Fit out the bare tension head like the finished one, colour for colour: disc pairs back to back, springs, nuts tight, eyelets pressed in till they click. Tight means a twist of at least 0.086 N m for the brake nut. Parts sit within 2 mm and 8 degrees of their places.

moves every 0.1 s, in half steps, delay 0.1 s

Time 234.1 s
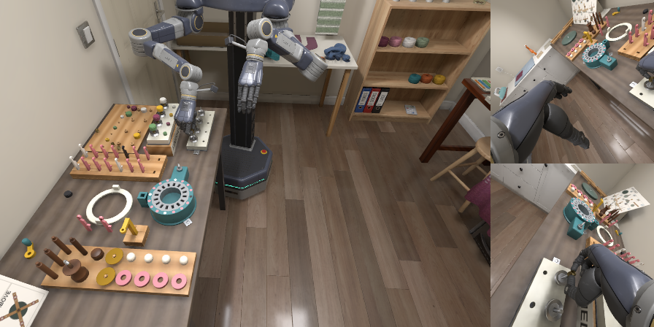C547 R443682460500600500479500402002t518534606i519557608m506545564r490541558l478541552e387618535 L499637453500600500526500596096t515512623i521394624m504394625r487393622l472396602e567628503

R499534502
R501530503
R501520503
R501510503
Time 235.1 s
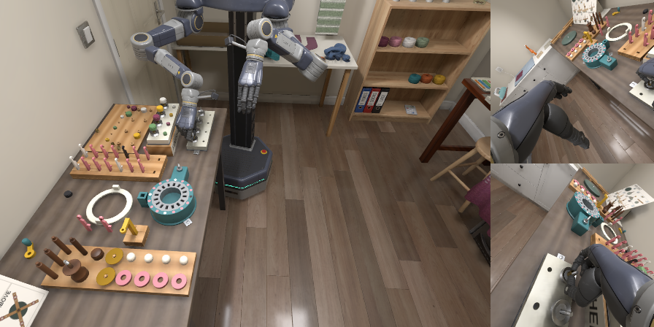C547 R443689460500600500479500402002t518534606i519557608m506545564r490541558l478541552e387623535 L499637453500600500526500596096t515512623i521394624m504394625r487393622l472396602e567628503

Rt500497500i500503500
Rt500496499i500504499
Rt499493501i499509500m500499502r500500502l500500502
Rt499495501m500499505l500500503
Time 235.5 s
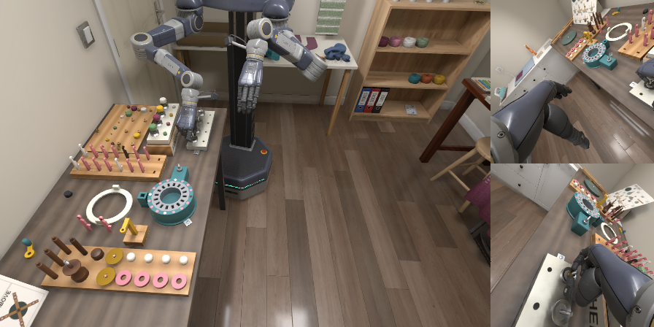C547 R443689460500600500479500402007t518531606i519560608m506545564r490541558l478541552e387623535 L499637453500600500526500596096t515512623i521394624m504394625r487393622l472396602e567628503

Rt499497500i499505500m500499507r501498503l500499503
Rm500500506r500498504l500500503
Rm500500504l500500502
Rm500500503r500500502l500500502
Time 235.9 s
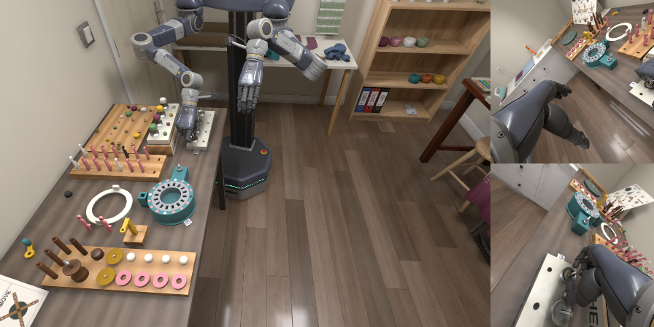C547 R443689460500600500479500402015t517526606i517568608m506543571r490539562l478540556e387623535 L499637453500600500526500596096t515512623i521394624m504394625r487393622l472396602e567628503

Rr500500502
R499492502
R501480503r500501502l501499502
R500460504e498476499
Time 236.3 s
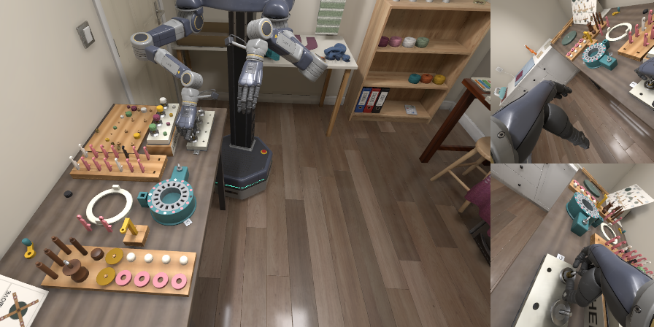C547 R443688460500600500479500402015t517526606i517568608m506543574r490539565l478540558e387623535 L499637453500600500526500596096t515512623i521394624m504394625r487393622l472396602e567628503

R498438504e495466502
R493420501498506499500e495460502
R484408500500518500500e500452500
R462414498500526500500e499456502
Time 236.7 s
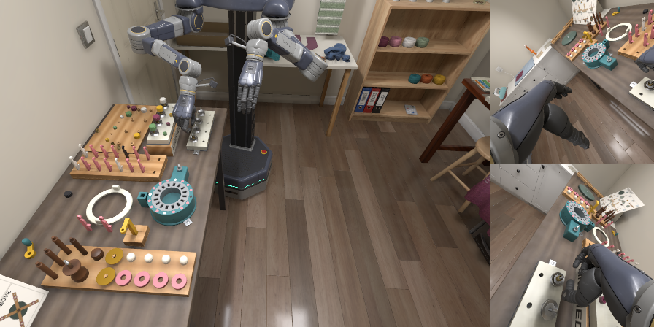C547 R442673460500600499476499403015t517526606i517568608m506543574r490540566l479539560e386616535 L499637453500600500526500596096t515512623i521394624m504394625r487393622l472396602e567628504

R433436493500528500500e486466513
R410462489500528500500
R399484488500528500500
R398496487500530500500e478500520
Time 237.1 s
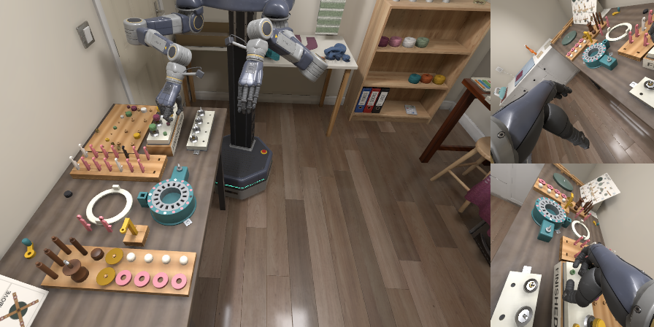C547 R426661457500600499456499410015t517526606i517568608m506543574r490540566l479539560e383608538 L499637453500600500526500596096t515512623i521394624m504394625r487393622l472396602e567628503

R398500487500530500500e481500517
R398500487500528500500e487500511
R398500487500528500500
R398498487500530500500
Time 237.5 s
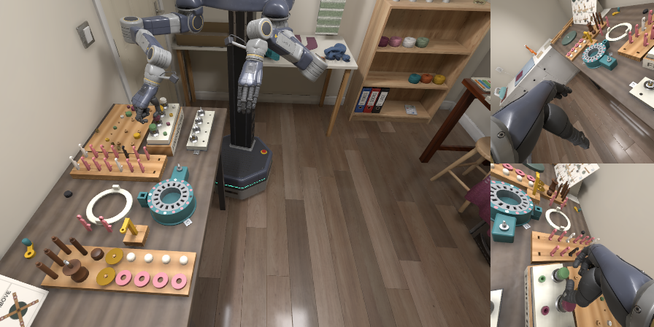C547 R403661454500600500437500422015t517526606i517568608m506543574r490540566l479539560e378608542 L499637453500600500526500596096t515512623i521394624m504394625r487393622l472396602e567628504

R398500487499530502500
R398504487499528502500e503506495
R399508488500528500500e507506492
R410526489500528500500e514516483
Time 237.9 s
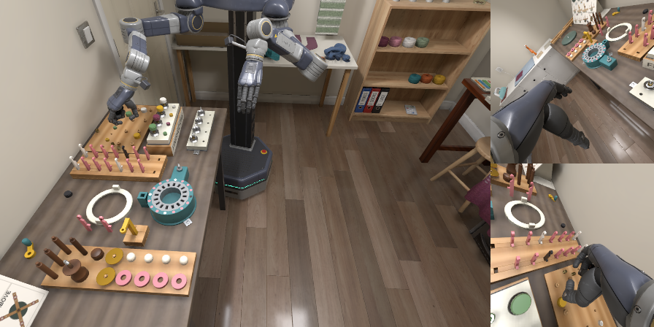C547 R380662450500600500421500438015t517526606i517568608m506543574r490540566l479539560e377610543 L499637453500600500526500596096t515512623i521394624m504394625r487393622l472396602e567628504

R427554492499528502500e520530481
R453576495499528502500e528542474
R479588497499528502500e535546469
R496582500499524502500
